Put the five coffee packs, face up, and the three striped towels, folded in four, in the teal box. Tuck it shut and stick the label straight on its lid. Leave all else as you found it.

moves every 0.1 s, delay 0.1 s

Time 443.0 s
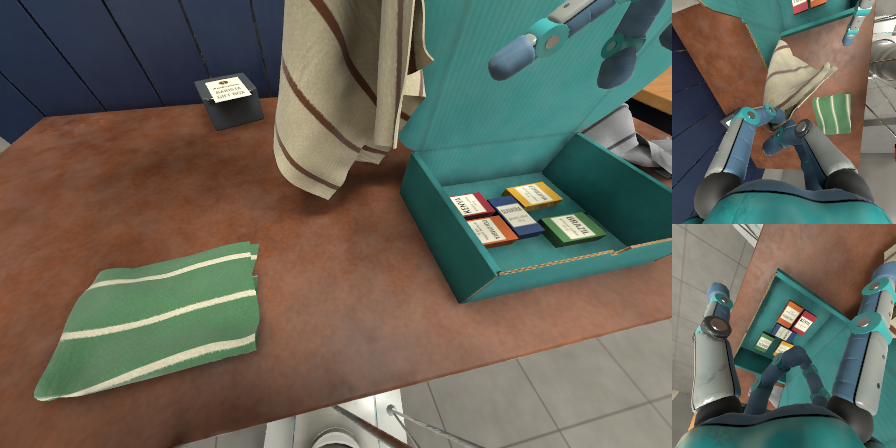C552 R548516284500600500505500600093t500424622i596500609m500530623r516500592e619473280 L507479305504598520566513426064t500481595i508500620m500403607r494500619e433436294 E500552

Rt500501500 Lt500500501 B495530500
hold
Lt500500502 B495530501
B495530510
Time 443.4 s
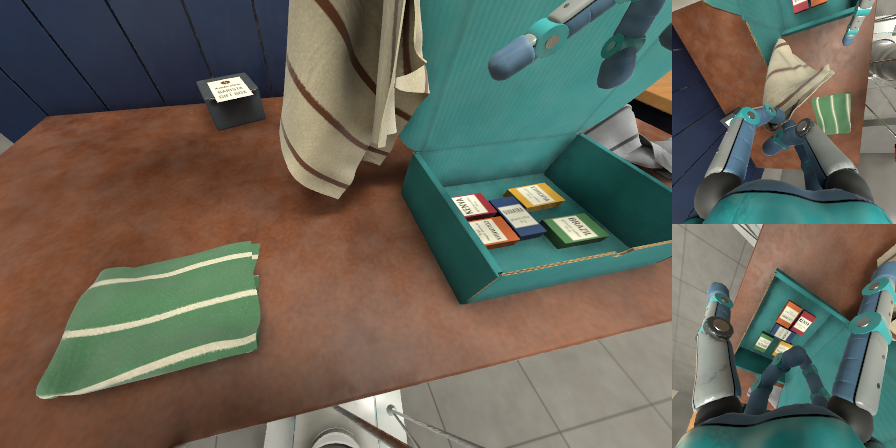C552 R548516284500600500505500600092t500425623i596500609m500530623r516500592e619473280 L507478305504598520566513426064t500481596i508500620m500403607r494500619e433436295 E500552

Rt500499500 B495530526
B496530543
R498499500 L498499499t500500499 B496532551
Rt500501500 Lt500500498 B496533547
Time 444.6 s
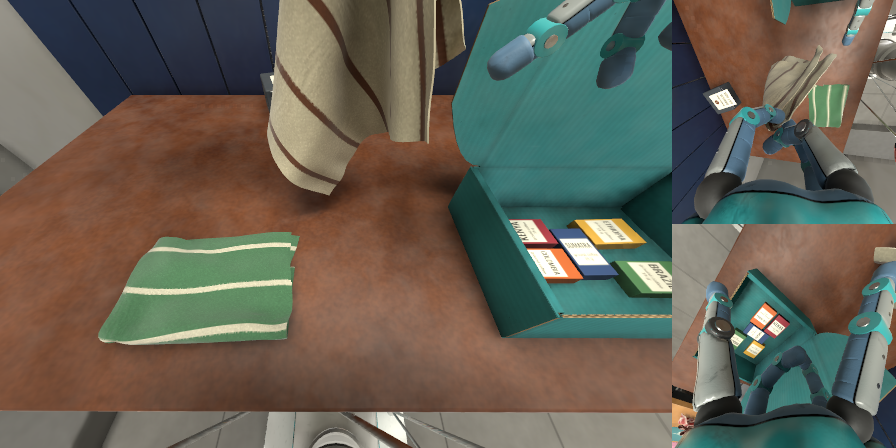C552 R548516284500600500505500600093t500423622i596500609m500530623r516500592e619473281 L507479305504598520566513426064t500481597i508500620m500403607r494500619e433436295 E500552

hold
Rt500499500
Lt500500501
hold
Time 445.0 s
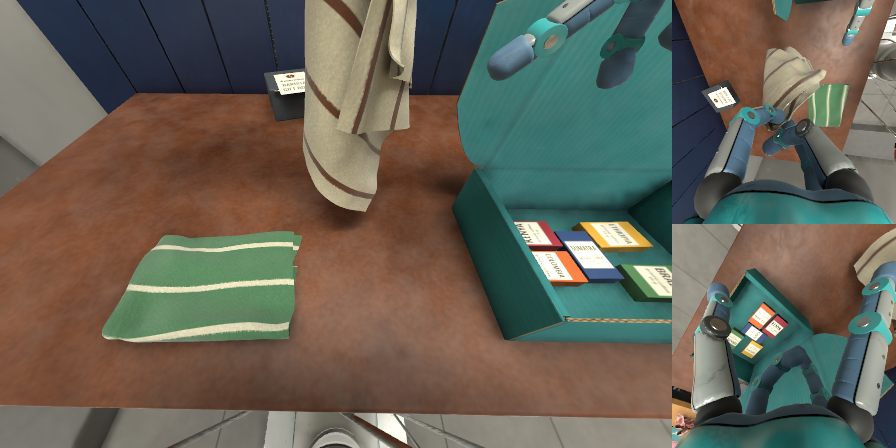C552 R548516284500600500505500600093t500423622i596500609m500530623r516500592e619473281 L507478305504598520566513426064t500481595i508500620m500403607r494500619e433436295 E500552

Rt500502500 Lt500500501 B500500500
Rt500501500
Lt500500499
hold
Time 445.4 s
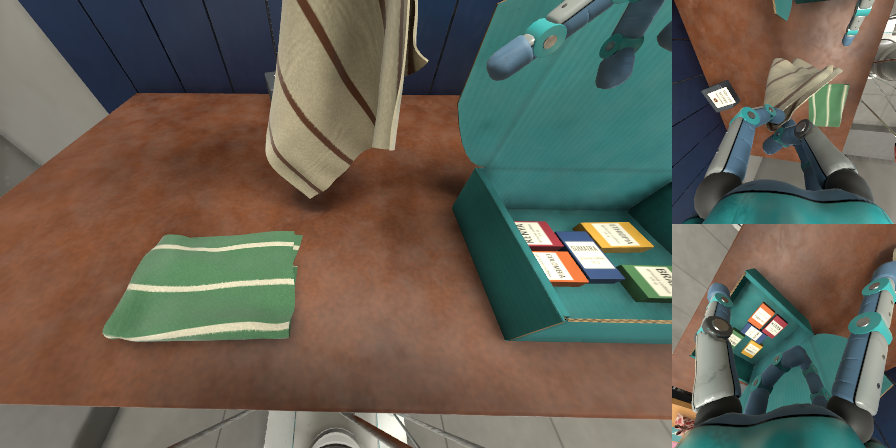C552 R548516284500600500505500600092t500425623i596500609m500530623r516500592e619473280 L507479305504598520566513426064t500481597i508500620m500403607r494500619e433436295 E500552

R501499499t500499500
L501499499
hold
Rt500501500 Lt500500501
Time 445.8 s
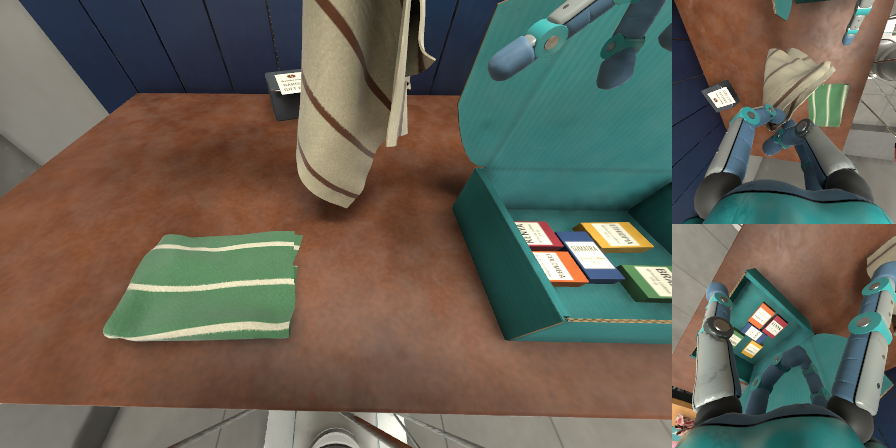C552 R548516284500600500505500600093t500423622i596500609m500530623r516500592e619473280 L507479305504598520566513426064t500481596i508500620m500403607r494500619e433436295 E500552

hold
Lt500500501
Lt500500499
Rt500499499
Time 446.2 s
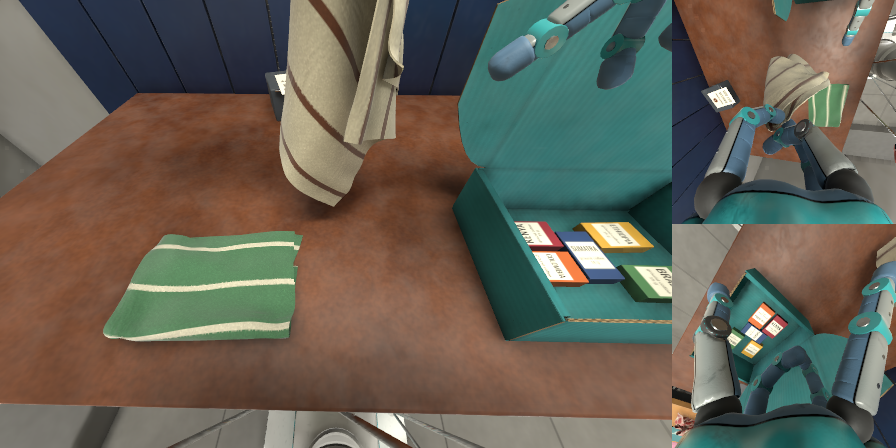C552 R548516284500600500505500600092t500425623i596500609m500530623r516500592e619473280 L507479305504598520566513426064t500481597i508500620m500403607r494500619e433436295 E500552

hold
hold
Lt500500501
hold
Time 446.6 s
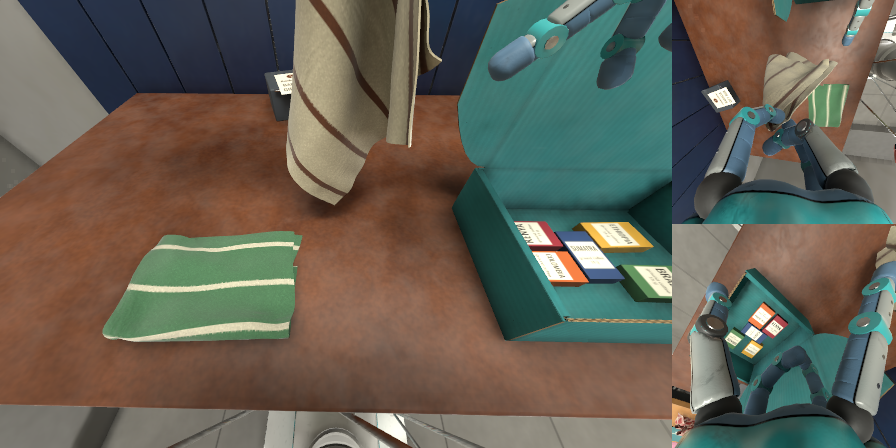C552 R548516284500600500505500600093t500424622i596500609m500530623r516500592e619473280 L507479305504598520566513426064t500481595i508500620m500403607r494500619e433436295 E500552

Lt500500501
R499498499 L499498499
Lt500500499
hold
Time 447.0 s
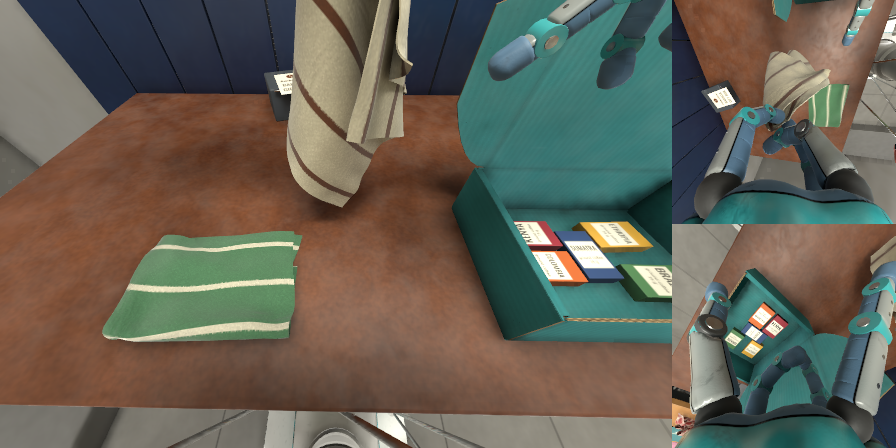C552 R548516284500600500505500600093t500424622i596500609m500530623r516500592e619473280 L507478305504598520566513426064t500481597i508500620m500403607r494500619e433436295 E500552

hold
hold
Lt500500501
R500499499
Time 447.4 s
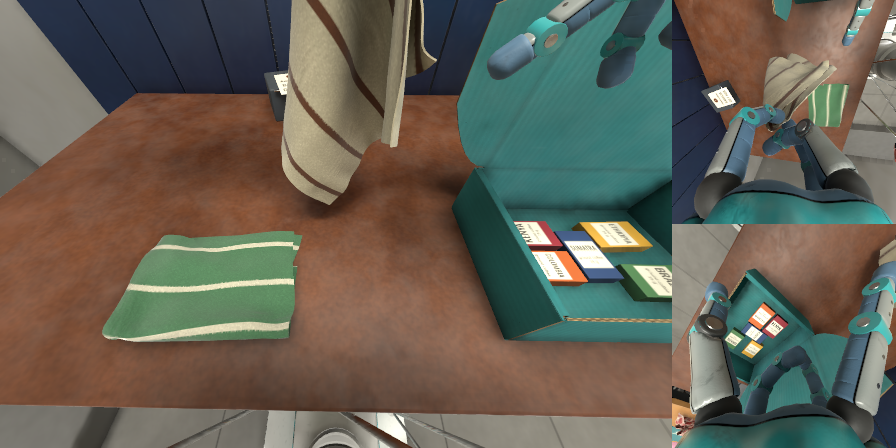C552 R548516284500600500505500600093t500424622i596500609m500530623r516500592e619473281 L507478305504598520566513426064t500481595i508500620m500403607r494500619e433436295 E500552

hold
hold
Lt500500499
hold
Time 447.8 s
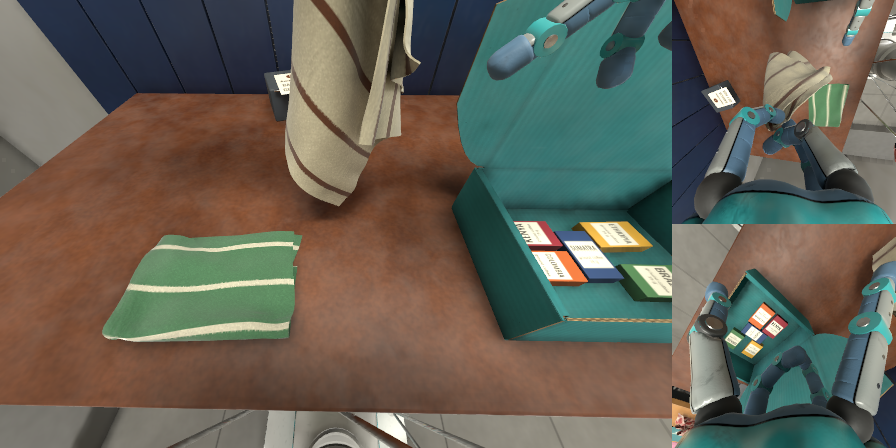C552 R548516284500600500505500600093t500424622i596500609m500530623r516500592e619473280 L507478305504598520566513426064t500481596i508500620m500403607r494500619e433436295 E500552

hold
hold
Lt500500501
hold
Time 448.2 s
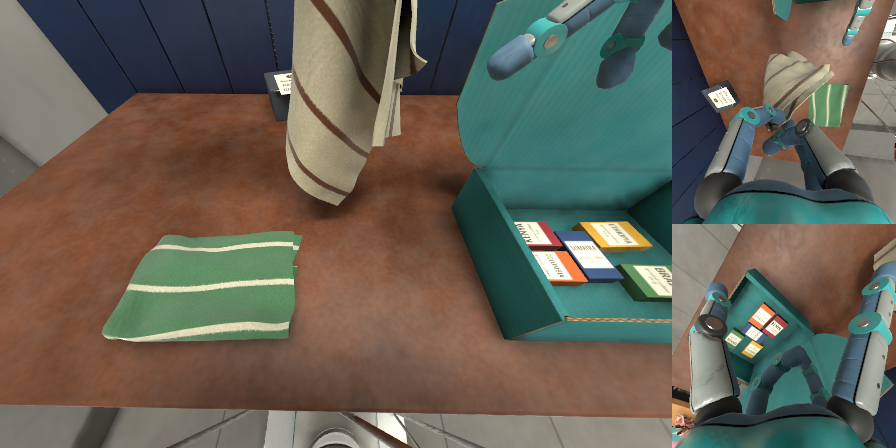C552 R548516284500600500505500600093t500424622i596500609m500530623r516500592e619473280 L507478305504598520566513426064t500481595i508500620m500403607r494500619e433436295 E500552

hold
hold
Lt500500499
hold
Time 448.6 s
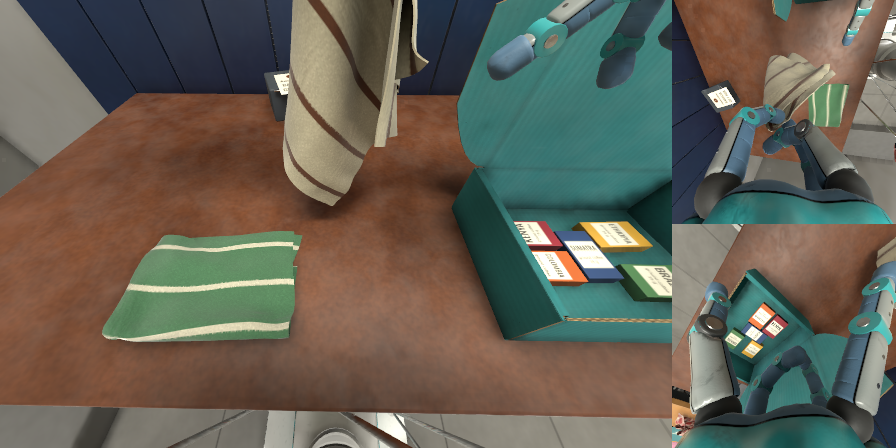C552 R548516284500600500505500600093t500424622i596500609m500530623r516500592e619473280 L507478305504598520566513426064t500481596i508500620m500403607r494500619e433436295 E500552

hold
hold
Lt500500501
hold
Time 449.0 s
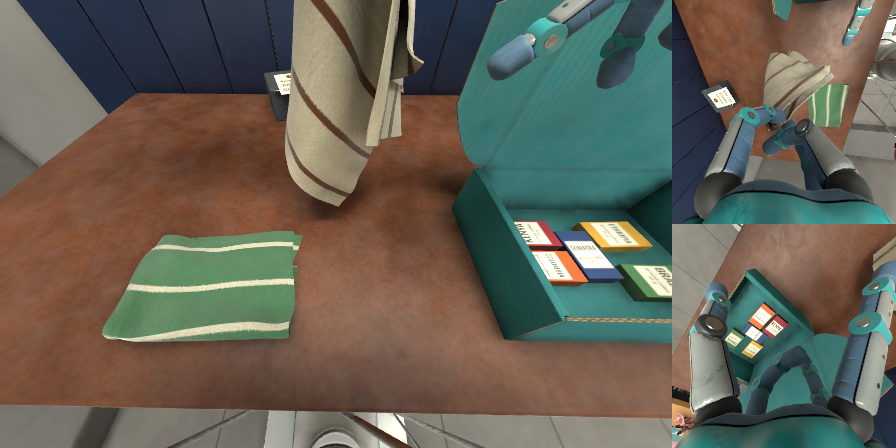C552 R548516284500600500505500600093t500424622i596500609m500530623r516500592e619473280 L507478305504598520566513426064t500481596i508500620m500403607r494500619e433436295 E500552

hold
hold
Lt500500499
hold
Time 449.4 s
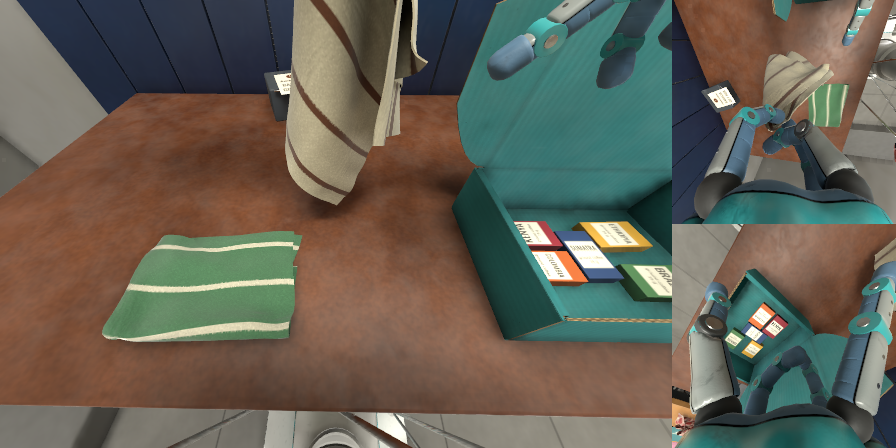C552 R548516284500600500505500600093t500424622i596500609m500530623r516500592e619473280 L507478305504598520566513426064t500481597i508500620m500403607r494500619e433436295 E500552

L500499503500501500500
L500499508500503501500
L500499515501505502500t500500501
L500499520501508502500
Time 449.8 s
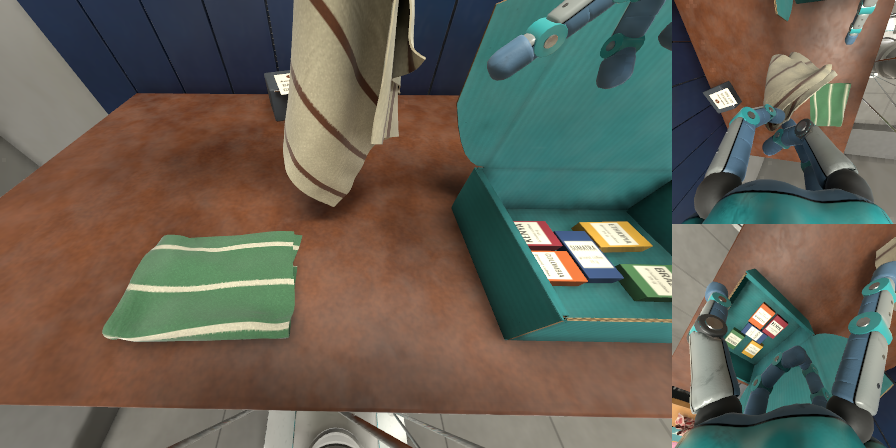C552 R548516284500600500505500600093t500424622i596500609m500530623r516500592e619473280 L507479308503598520563514424064t500480596i508500620m500403607r494500619e434437295 E500552

L499500525500510502500
L498501529500512502500
L496503531501514502500t500500499
L494505530500516502500
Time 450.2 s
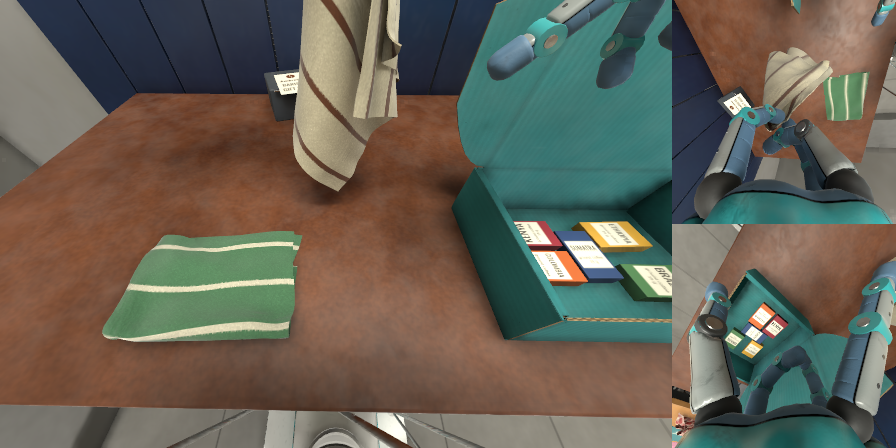C552 R548516284500600500505500600093t500424622i596500609m500530623r516500592e619473280 L507479320503598520549516414064t500481597i508500620m500403607r494500619e434439296 E500552

L490508526499517502500
L486513522499516501500
L482517516499513501500t500500501
L478520511499509500500
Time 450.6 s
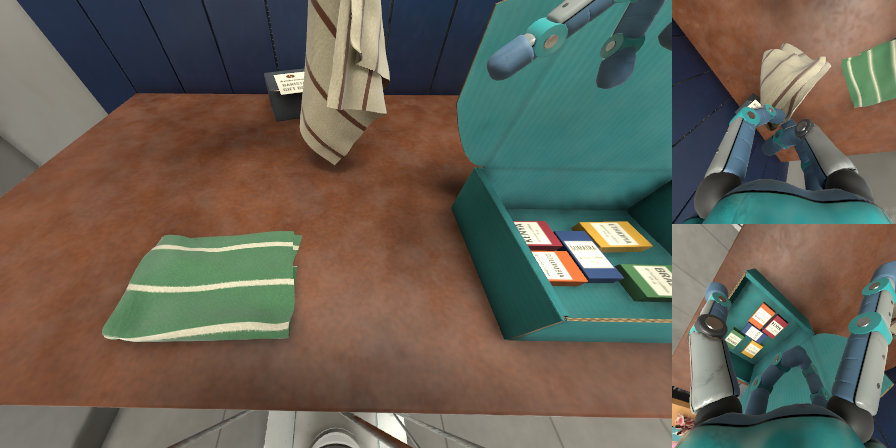C552 R548516284500600500505500600093t500424622i596500609m500530623r516500592e619473280 L502485332505598518527516405064t500480596i508500620m500403607r494500619e431445297 E500552

L477520506499506499500
L476521503499502499500
L476521501499500499500t500500499
L476521500498500498500
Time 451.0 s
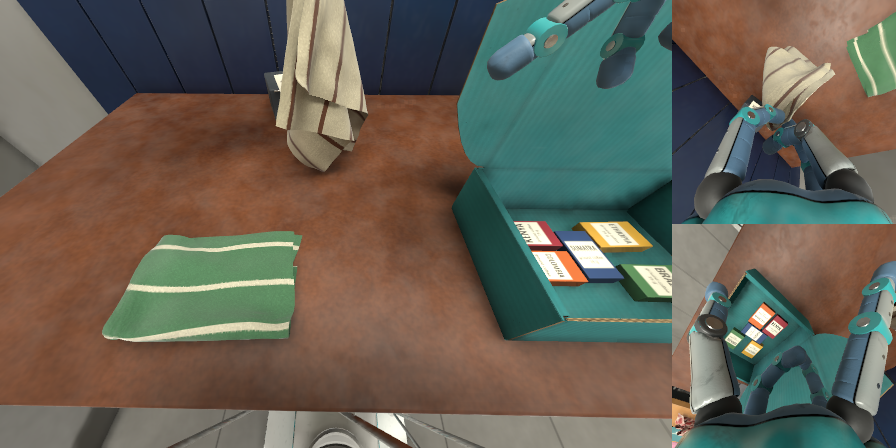C552 R548516284500600500505500600093t500424622i596500609m500530623r516500592e619473280 L491495335508599515520514403064t500481597i508500620m500403607r494500619e420451298 E500552

L476521500498500498500
L476521500499500498500
L476521500499500498500t500500501
L476521500498500499500
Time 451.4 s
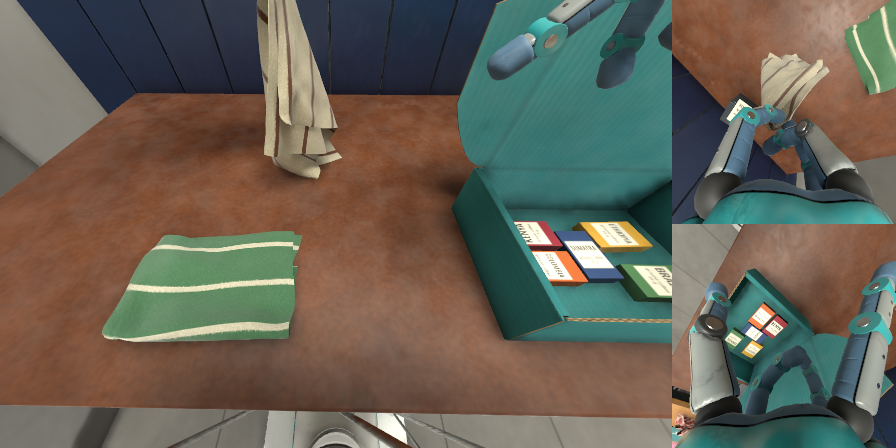C552 R548516284500600500505500600093t500424622i596500609m500530623r516500592e619473280 L481505335511599513520511403064t500480596i508500620m500403607r494500619e409458296 E500552

L476521500498500499500
L475521500499500498500
L475521499499500498500t500500499
L475521499499500498500
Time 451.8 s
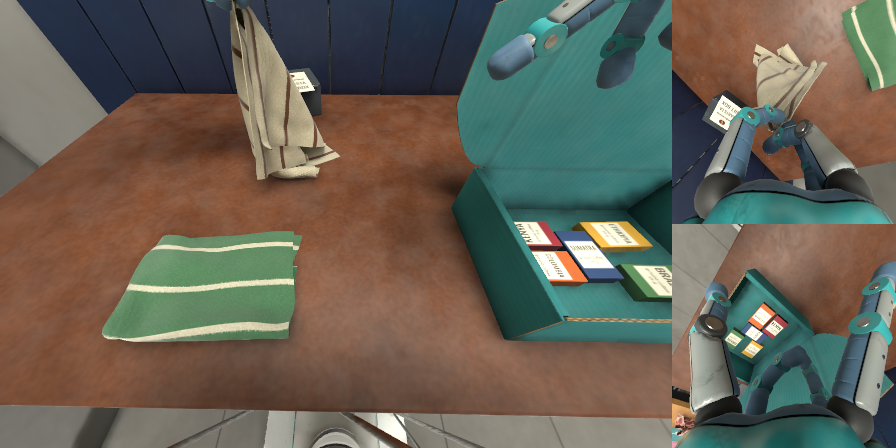C552 R548516284500600500505500600093t500424622i596500609m500530623r516500592e619473280 L470515335513599511521508402064t500480597i508500620m500403607r494500619e399464293 E500552

L476521499498501498500
L476521499
L475521500499500499500t500500501
L476521499498500498500
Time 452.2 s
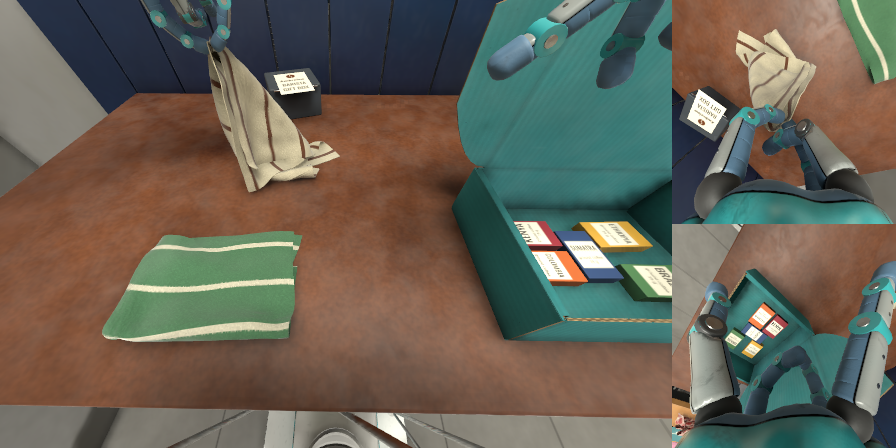C552 R548516284500600500505500600093t500424622i596500609m500530623r516500592e619473280 L459525335515598508520505402064t500480596i508500620m500403607r494500619e391469288 E500552

L476521499
L476521500498499499500
L476521500498499498500t500500499
L476521499498500498500
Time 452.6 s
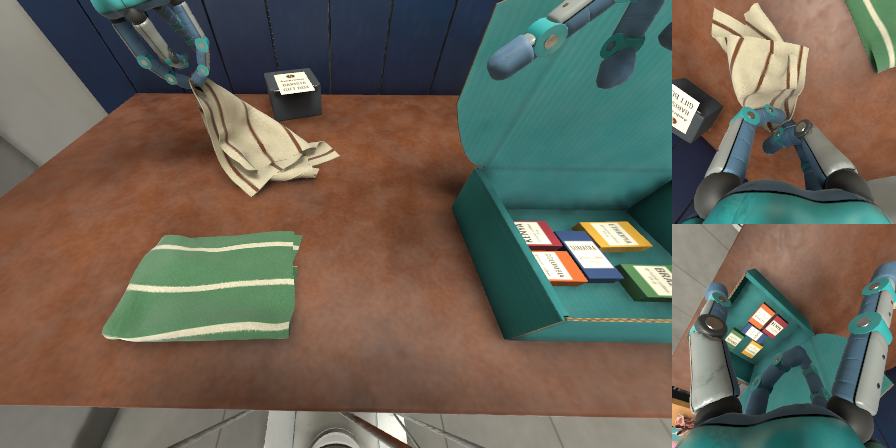C552 R548516284500600500505500600093t500424622i596500609m500530623r516500592e619473280 L448535336518598505521502402064t500480597i508500620m500403607r494500619e385474284 E500552

L476521499498500499500
L476520500498499499500
L475520499498499499500t500500501
L475520499498500499500
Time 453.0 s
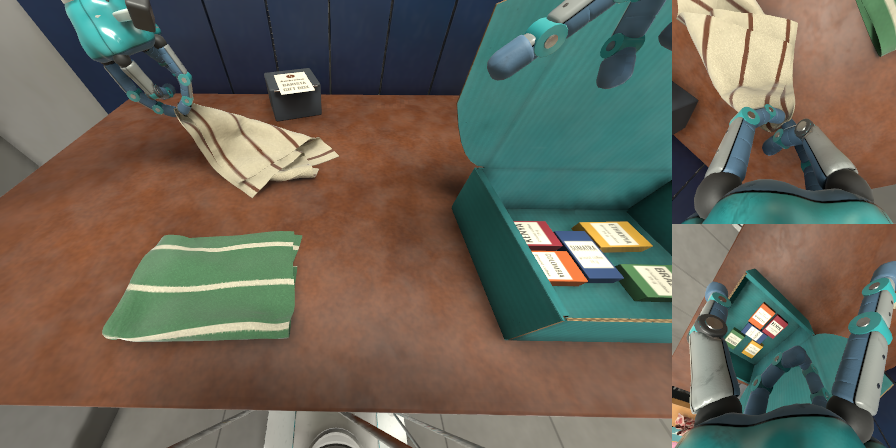C552 R548516284500600500505500600093t500424622i596500609m500530623r516500592e619473280 L438545336520598502521498402064t500480596i508500620m500403607r494500619e380478280 E500552

L475521499
L475520500499499499500
L475519500t500500499
L475519499499499500500
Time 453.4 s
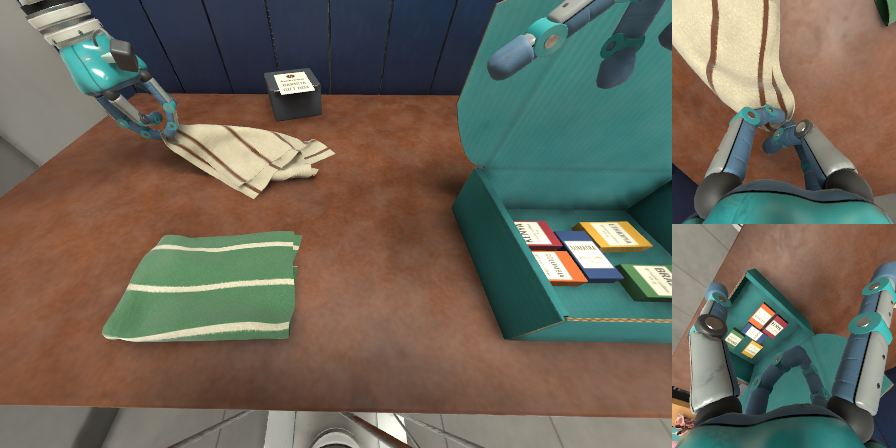C552 R548516284500600500505500600093t500424622i596500609m500530623r516500592e619473280 L426554336521598500522495403064t500480597i508500620m500403607r494500619e378482276 E500552

L476517499
L479514499500498500500
L483510499t500501501
L487507500
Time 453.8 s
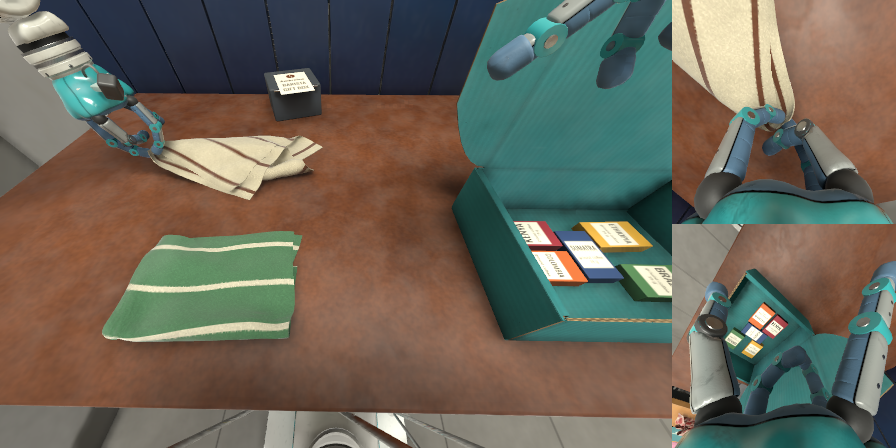C552 R548516284500600500505500600093t500424622i596500609m500530623r516500592e619473280 L416562336521598499524494403064t500480596i508500620m500403607r494500619e376485274 E500552

L493504500
L498501499
Lt500499499
L500498499
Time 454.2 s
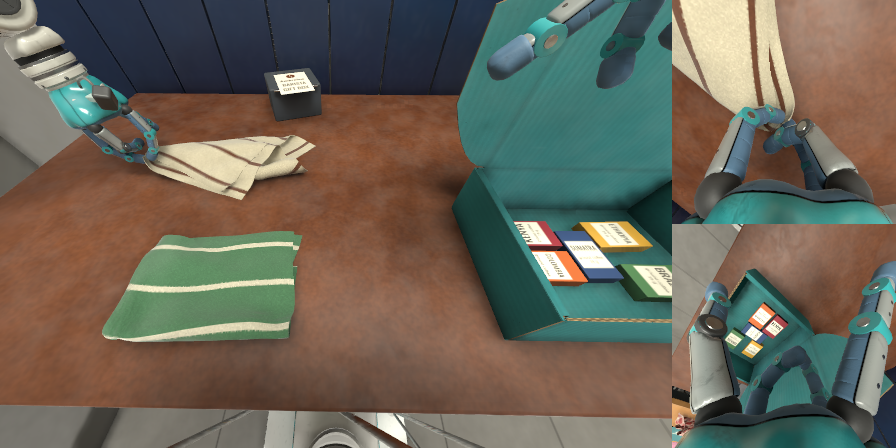C552 R548516284500600500505500600093t500424622i596500609m500530623r516500592e619473280 L414564336521598500524494403065t500481596i508500620m500403607r494500619e376486273 E500552

hold
hold
Lt500500501
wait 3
Lt500500499
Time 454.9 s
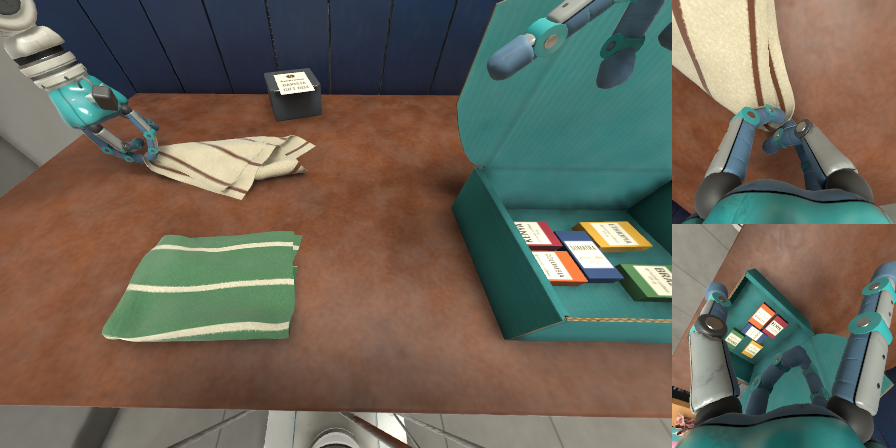C552 R548516284500600500505500600093t500424622i596500609m500530623r516500592e619473280 L414564336521598500524494403064t500480597i508500620m500403607r494500619e376486273 E500552

Lt500502501i497500499m500503503r503500499
L498498499t500528521i548500508m500534516r453500510
L496497499t500543527i588500488m500536516r410500489
L495495499m500529510r417500485
L495492499m500518503
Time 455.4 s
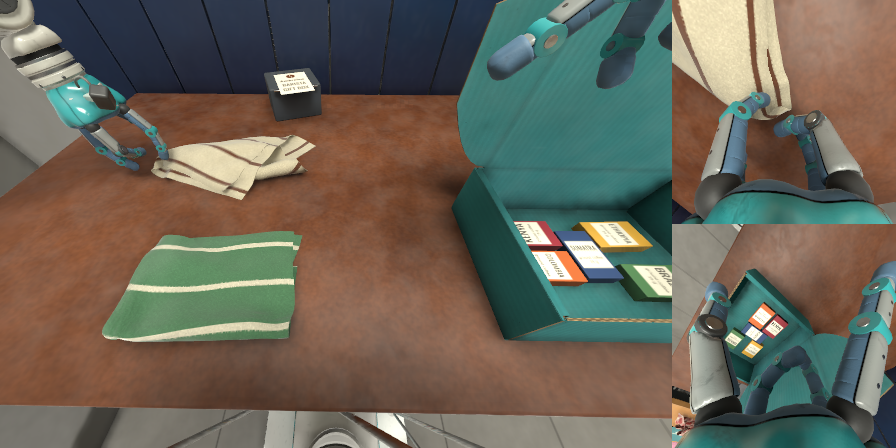C552 R548516284500600500505500600093t500424622i596500609m500530623r516500592e619473280 L413563336521598500524494403066t500511619i566500626m500432622r436500627e375485273 E500552

L497488499500500501500m500514501
L500485497500501502500m500512500
L502484495501502502500m500511500
L504485493501502503500m500511500r499500499
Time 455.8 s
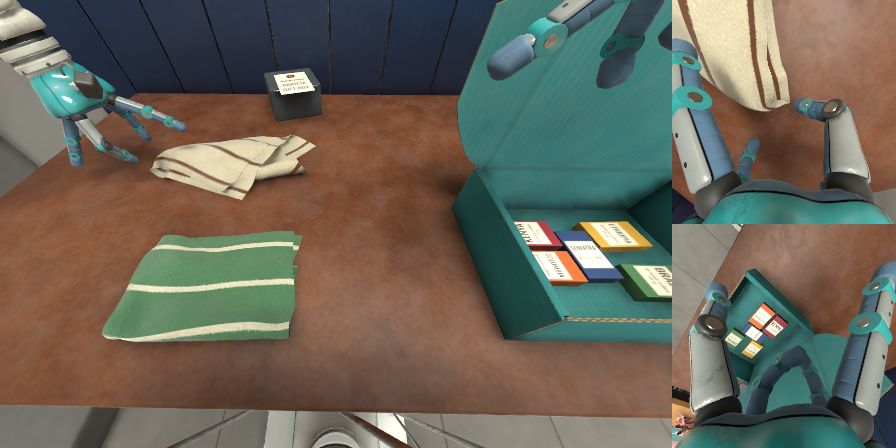C552 R548516284500600500505500600093t500424622i596500609m500530623r516500592e619473280 L412558335519598500523495403061t500524623i595500609m500449623r405500609e373482272 E500552

L504485493500502503500m500512500
L504484494500502503500m500512500
L504484494500503503500m500512500
L504485494500503503500m500512500
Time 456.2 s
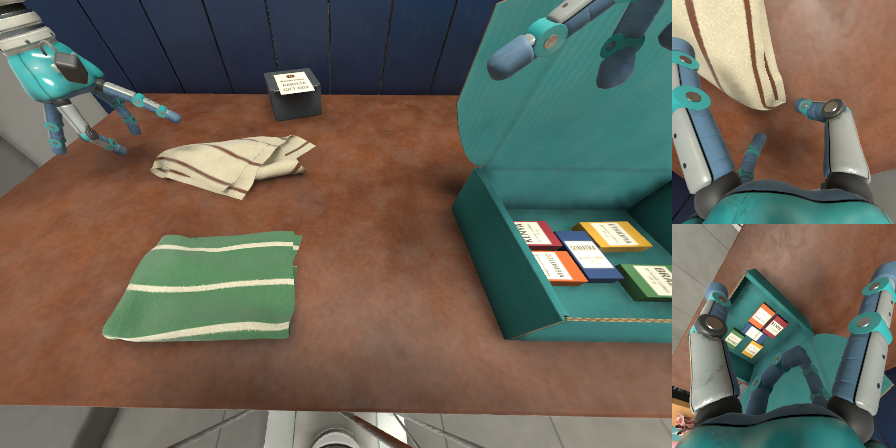C552 R548516284500600500505500600093t500424622i596500609m500530623r516500592e619473280 L414552333515599500520497402048t500524623i596500608m500462623r404500609e372478271 E500552

L504484494500502502500m500510500
L505484494500502502500t500496498i500500501m500506498r501500501
L505484495501502502500t500501500i501500500m500504500r500500499
L504484495501502501500t500497499i500500501m500506499r501500500
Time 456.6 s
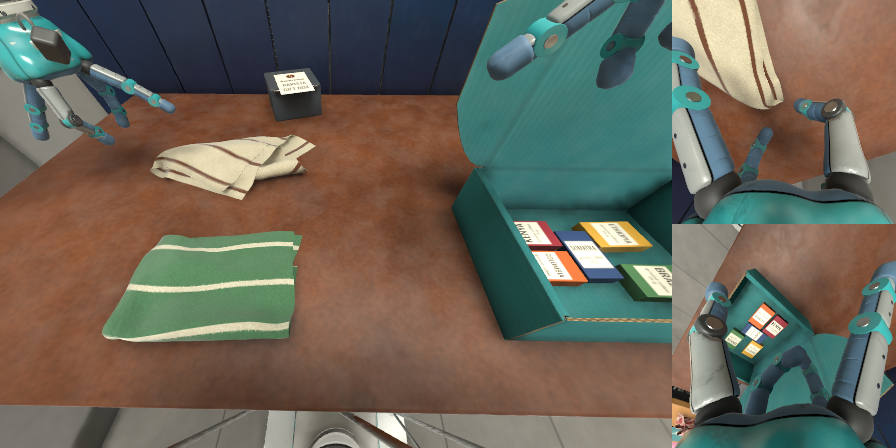C552 R548516284500600500505500600093t500424622i596500609m500530623r516500592e619473280 L415546330511599500517498401036t500522623i596500608m500473623r404500609e371474271 E500552

L504486496500502501500t500493497i496500503m500512496r504500503
L504488496500502501500t500499500i499500500m500502500r499500499
L503490497500502501500t500504501i501500499m500498501r498500499
L502492497t500506502r498500499
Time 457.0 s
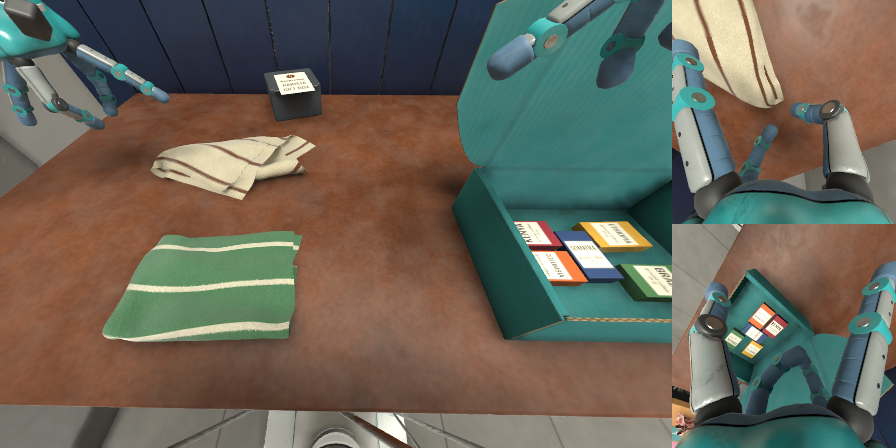C552 R548516284500600500505500600093t500424622i596500609m500530623r516500592e619473280 L417540329509600500514499401026t500519622i594500610m500480621r406500610e370471271 E500552

L501495498r499500499
L500497499
hold
Lr497500497
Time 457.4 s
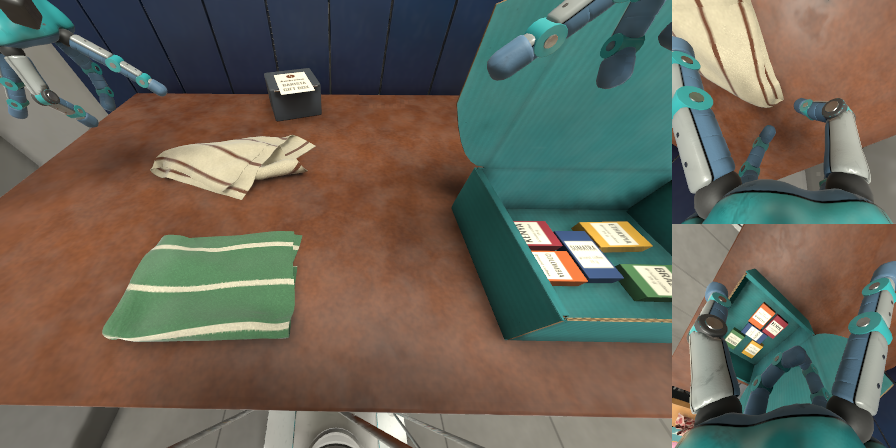C552 R548516284500600500505500600093t500424622i596500609m500530623r516500592e619473280 L417539329509600500513499401034t500524623i596500608m500476623r406500610e370471271 E500552

Lr497500497
B495500500
Lr497500497 B482500500
B467500499
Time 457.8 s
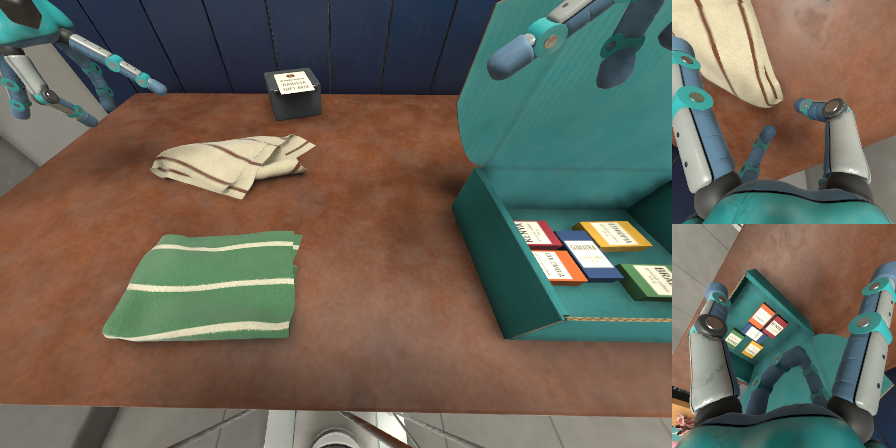C553 R548516284500600500505500600093t500424622i596500609m500530623r516500592e619473278 L417539328509600500513498401034t500524623i596500608m500476623r406500611e370471268 E500552

B457500499
L500497496 B454500498
B458500498
B469500498
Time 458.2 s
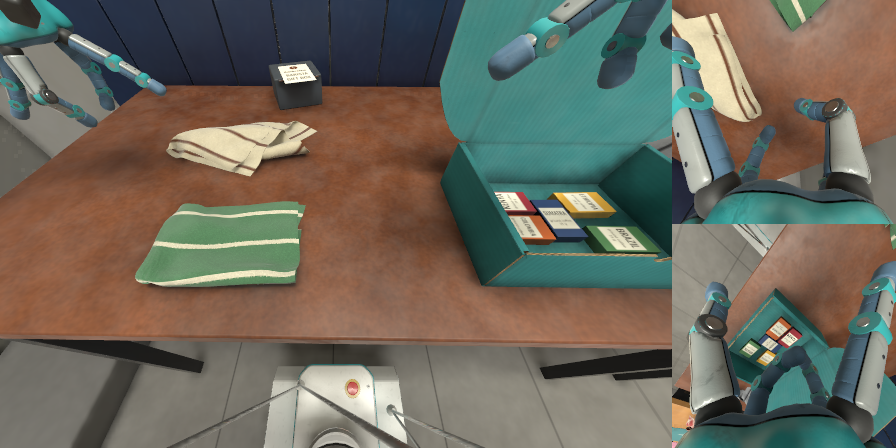C552 R548516284500600501505499600093t500424622i596500609m500530623r516500592e619474279 L417539329509600500513499401034t500524623i596500608m500476623r406500611e370471270 E500552

B485500498
hold
hold
hold
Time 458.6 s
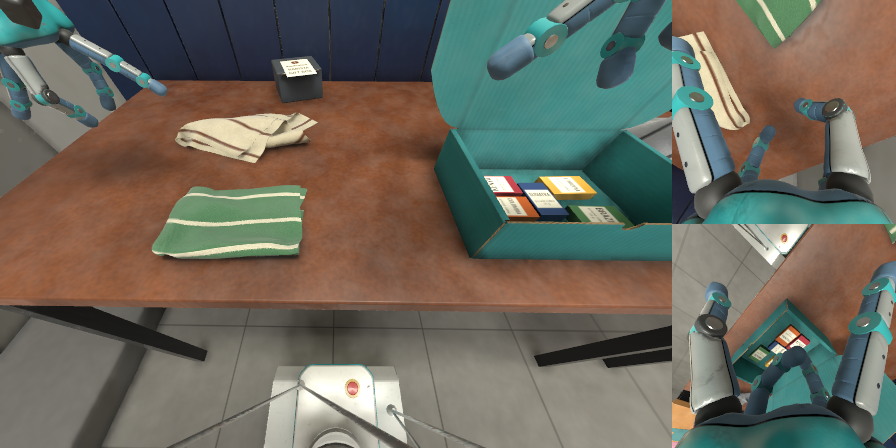C552 R548516284500600500505500600093t500424622i596500609m500530623r516500592e619473280 L417539328509600500513499401034t500524623i596500608m500476623r406500611e370471270 E500552

hold
hold
hold
R495500501t500505502i501500499m500497500r488500517 L502499498500501500500 B500500500
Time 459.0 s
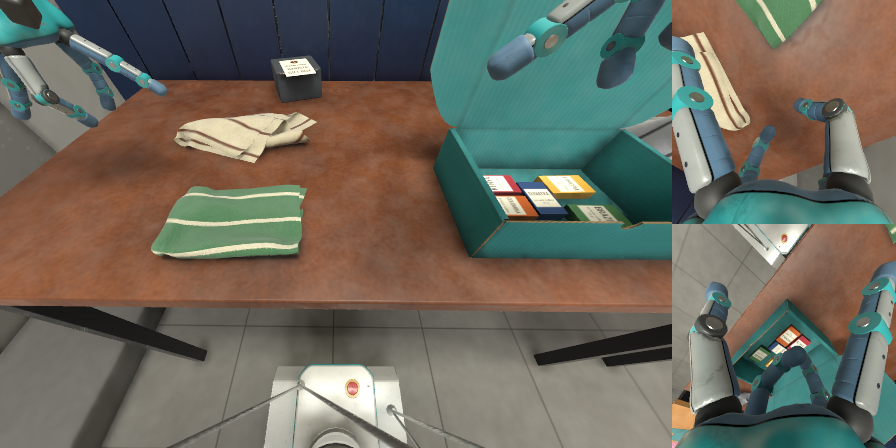C552 R548516284500600500505500600093t500424622i596500609m500530623r516500592e619473281 L417539329509600500513499401034t500524623i596500608m500476623r406500611e370471271 E500552

R489500499501501500500t500516502m500495500r438500537 L505498493501502501500
R482500498502502500500t500518501m500495500r390500513 L507499490502503502500
R478501501502503500500t500519500i501500499e479496515 L509499489502504502500
R474503502501503500500t500517499e475492517 L510500487501505502500
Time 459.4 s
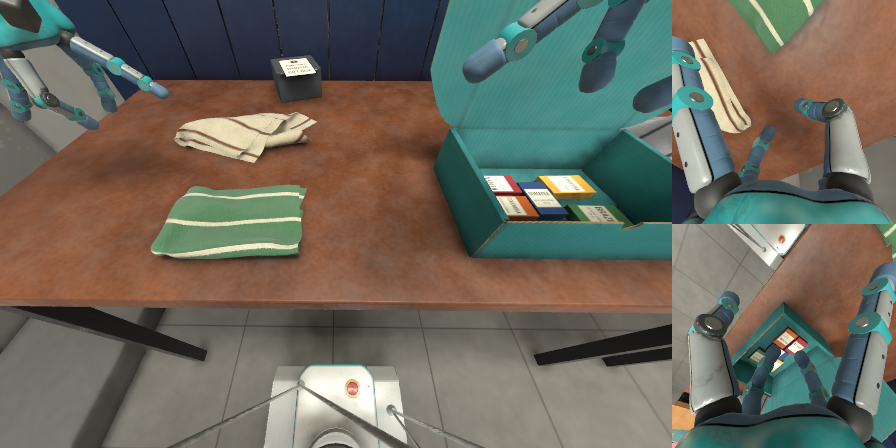C552 R542517284500600502507498600072t500440624i595500609m500525623r442500627e612474286 L420539326507600502510501400034t500524623i596500608m500476623r406500611e370470270 E500552

R471505501502503501500t500516500e472497516 L511500485502505502500
R470506500502503501500t500512500 L512500484502505502500
R471507501502503501500 L512500485502505502500
R471509501502503500500t500510500 L512501485502505502500
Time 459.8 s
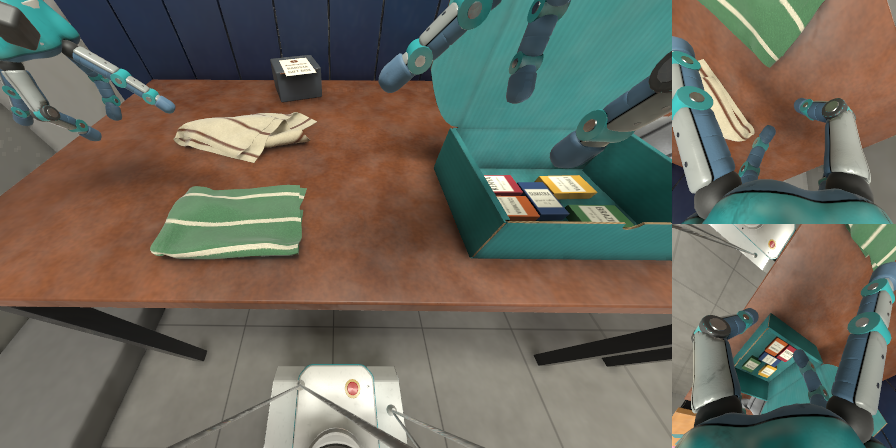C552 R529520285500600504512496599052t500459624i595500610m500524623r405500609e599474292 L425539320504600504502504400034t500524623i596500608m500476623r406500611e370470270 E500552

R471509501502503500500t500513500 L512501485502504502500
R471510501502503501500t500513500 L511501484502504502500
R472511502t500502499i501500499m500496499 L511502484501505501500
R472512502501502500500t500505497i499500500m500489496r501500501 L510502484501505501500
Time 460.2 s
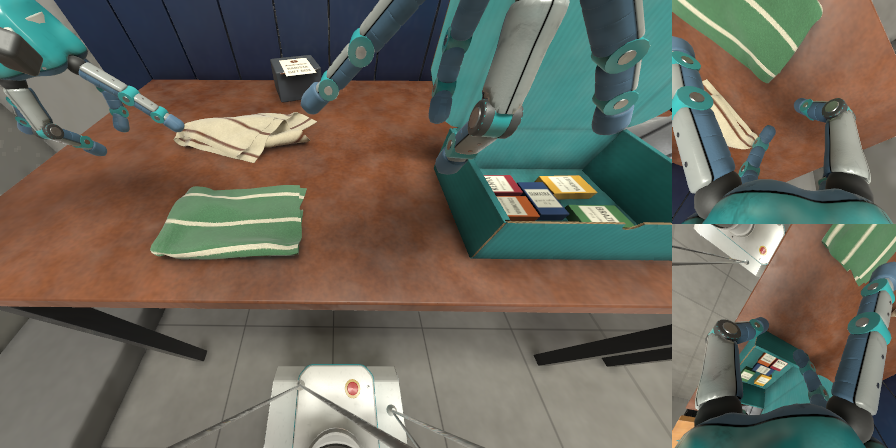C552 R516525286500600507517493598039t500472624i595500610m500524623r404500608e586478296 L430540313502600507495507400034t500524623i596500608m500476623r406500611e370471270 E500552

R472514502501502500500t500504499i501500499m500498499r499500500 L510502485501504501500
R473514501501501501500t500509498i501500499m500493497r501500501 L510503485501503501500
R474514501501501501500t500512496i499500501m500488494r504500504 L510503484501503501500
R475515502t500499501i503500497m500506502r499500500 L509503484501503501500
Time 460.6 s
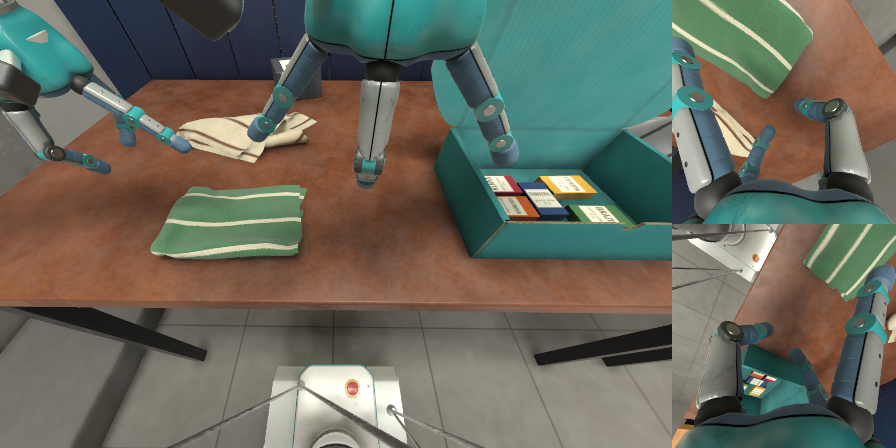C552 R504531287500600508519493598025t500478621i593500611m500517620r404500609e574482297 L434542306501600508489508401034t500524623i596500608m500476623r406500611e370473271 E500552

R475517502501501500500r499500499 L507504484500503501500
R475518502i503500497 L507506485500503500500
R477519502i502500498r498500498 L508509486500502500500
R479521502 L507511486500502500500
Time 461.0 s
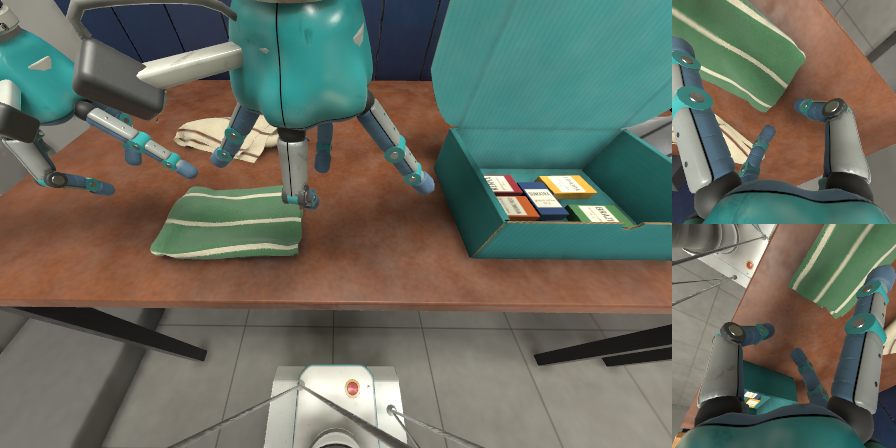C552 R493539288501600508520492598033t500476623i593500612m500523623r406500611e563486295 L438545300500600509484509402034t500524623i596500608m500476623r406500611e371476271 E500552

R480522502i502500498 L506513486500502500500
R481523502i502500498 L505514487500502500500
R483524502i502500498 L505515488
R486521502i502500498 L504514489500501500500
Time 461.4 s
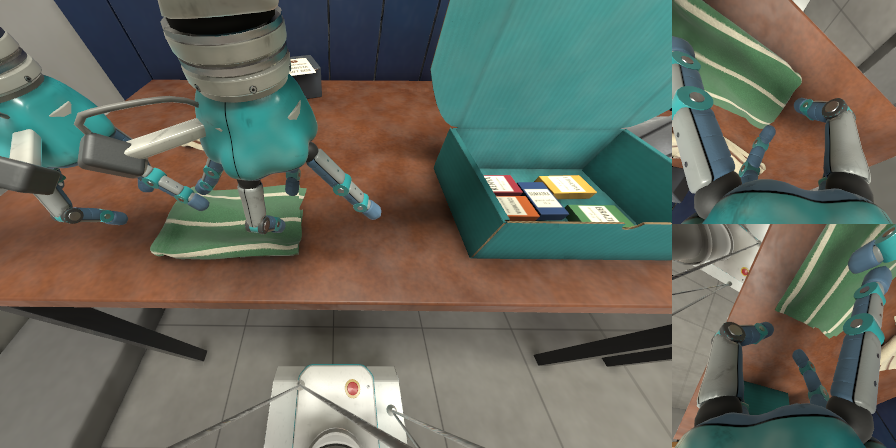C552 R484550289501600508520492598035t500476623i591500613m500524623r405500610e555491292 L440551294500600509482509402034t500524623i596500608m500476623r406500611e372481271 E500552

R489518501 L503512490
R491513501 L502509493500501500500
R494509501i504500497 L501506495
R497504500 L501502497
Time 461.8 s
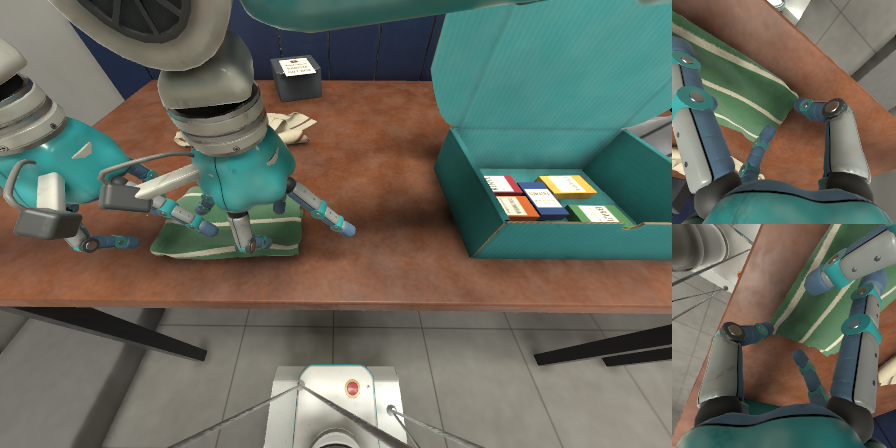C552 R479558290501600508520492598035t500476623i590500614m500524623r405500610e551495290 L441557291500600508480508402034t500524623i596500608m500476623r406500611e373484271 E500552

hold
R500499499i503500497
Ri503500497
Ri503500497
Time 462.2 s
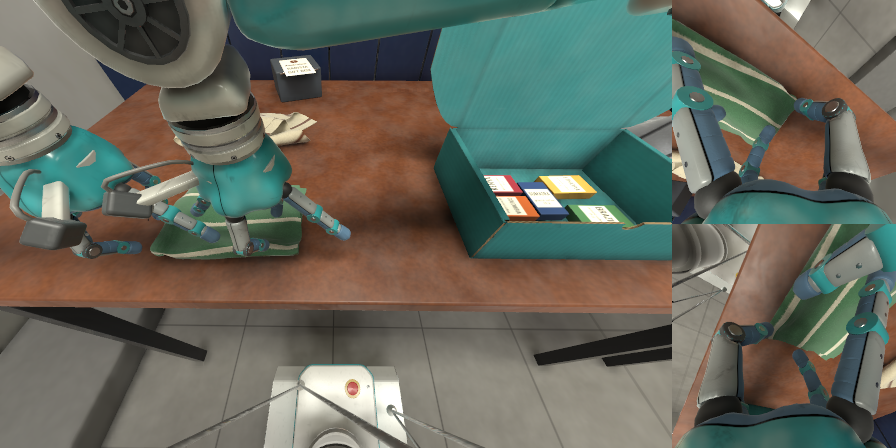C552 R479559290500600509520492598035t500476623i593500611m500524623r405500610e551495290 L442557290500600508480508402034t500524623i596500608m500476623r406500611e373484271 E500552

hold
R500503498 L501504499
R500512497 L502513499
R500519497 L503519498
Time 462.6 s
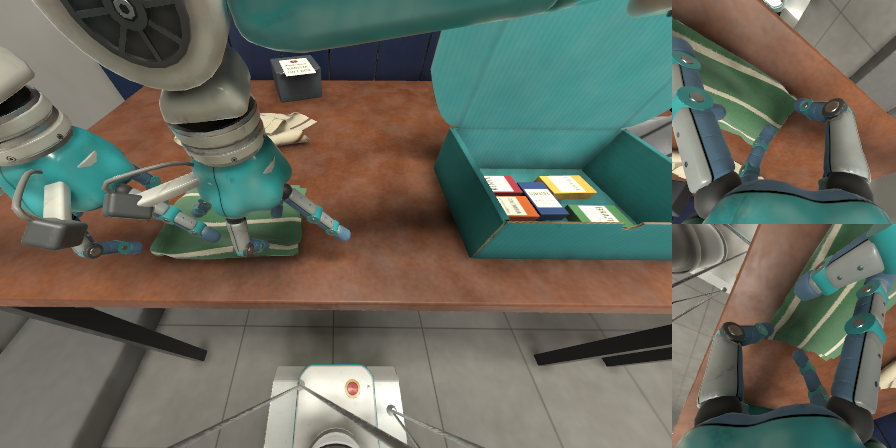C552 R479560290500600508520492598035t500476623i593500611m500524623r405500609e551497289 L442559290500600509480509402034t500524623i596500608m500476623r406500611e374486271 E500552

R499521496 L503521498
R500516496 L502516498
R500506498
hold
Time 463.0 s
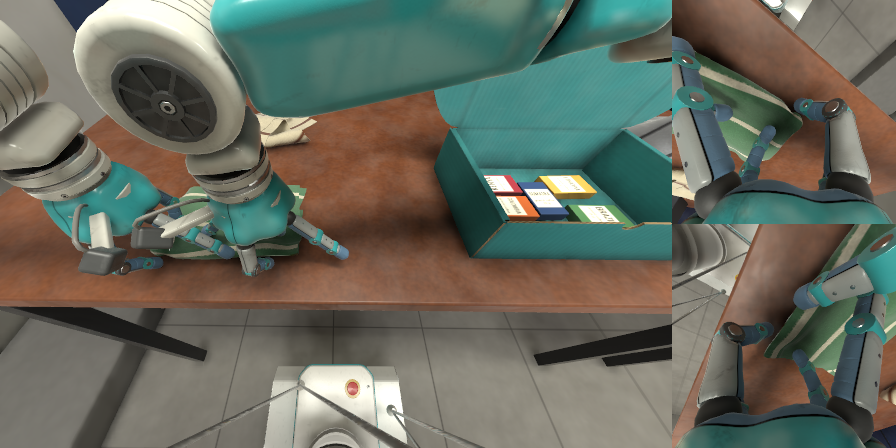C552 R479568289501600509520492598035t500476623i593500611m500524623r405500609e550500287 L443567290500600508480508402034t500524623i596500608m500476623r406500611e375491271 E500552

hold
R500499500 L500499499
R500500500 L500500499
R500501500 L500501499
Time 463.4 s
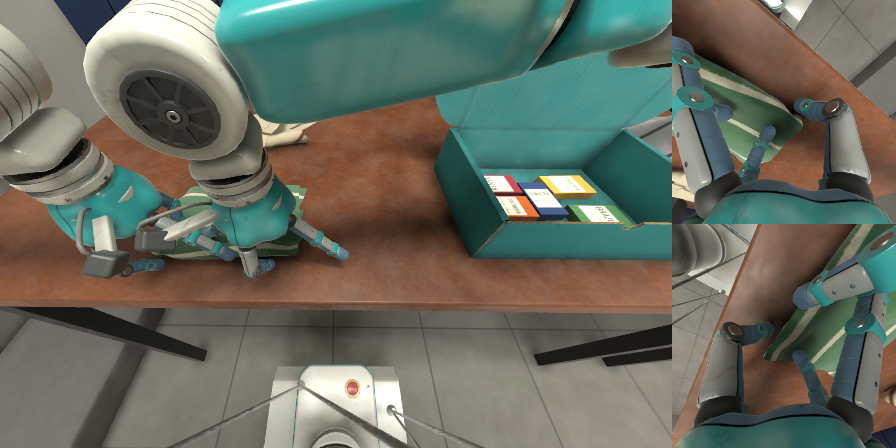C552 R479568289500600509520492598035t500476623i593500611m500524623r405500609e550500287 L443567290500600509480508402034t500524623i596500608m500476623r406500611e375491271 E500552

R500502499 L500502500
R500501499
R500501500 L500501499
R500501500 L500501499
